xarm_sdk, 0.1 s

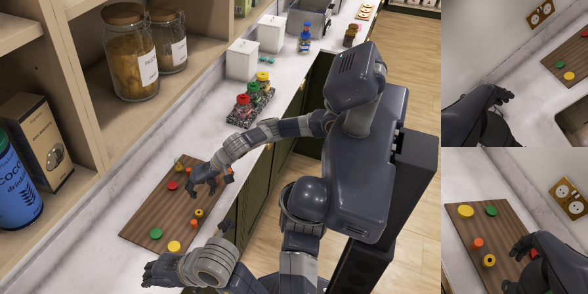R 441 79 90, 0 -1 -100, 88 47 0, 40, tips 15 19 124, 24 74 125, 6 74 125, -10 40 66, -21 39 59. L 299 458 259, 0 0 -100, -100 0 0, 96, tips 15 12 123, 21 -106 124, 4 -106 125, -13 -107 122, -28 -104 102. Base. Camera 37 760 1047, 32 -66 -68, -90 -44 0
right.set_servo_cartesian([441.5, 78.6, 90.2, -179.8, 0.3, 118.1])
right.set_gripper_position(354)
right.move_thumb(14.7, 19.1, 124.4)
right.move_index(23.5, 74.0, 125.1)
right.move_middle(6.4, 74.1, 124.9)
right.move_ring(-9.6, 40.0, 65.7)
right.move_little(-21.0, 38.8, 59.5)
left.set_servo_cartesian([299.0, 458.2, 258.7, 179.8, 0.0, -90.0])
left.set_gripper_position(850)
left.move_thumb(15.1, 12.0, 123.1)
left.move_index(21.1, -105.7, 124.2)
left.move_middle(4.0, -106.2, 125.3)
left.move_ring(-12.5, -106.9, 121.5)
left.move_little(-28.1, -104.4, 102.2)
base.move(0.0, 0.0, 0.0)

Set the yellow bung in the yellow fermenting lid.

right.set_servo_cartesian([438.2, 110.8, 79.6, -180.2, 0.1, 120.6])
right.set_gripper_position(353)
right.move_thumb(14.9, 19.6, 123.9)
right.move_index(23.5, 74.5, 125.0)
right.move_middle(6.4, 74.2, 124.9)
right.move_ring(-9.6, 40.0, 65.8)
right.move_little(-20.8, 38.9, 59.5)
left.set_servo_cartesian([299.0, 458.0, 258.8, 179.8, -0.1, -90.0])
